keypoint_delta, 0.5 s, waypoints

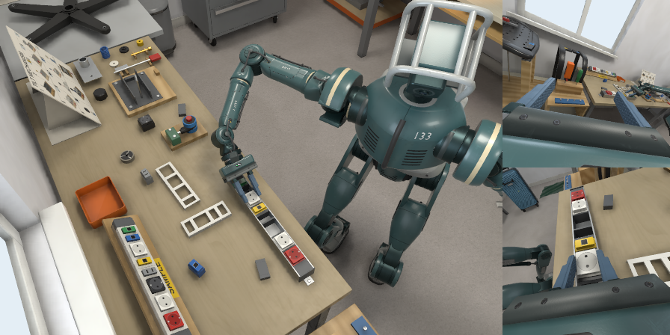R -21 1081 739, 43 57 -69, -85 0 -53, 38. L 631 857 349, -98 7 -20, -21 -15 97, 110. Base. Camera 1893, -2 78 62, 100 2 0

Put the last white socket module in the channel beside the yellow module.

R500503499509501508491502496 L500500500 B500500500
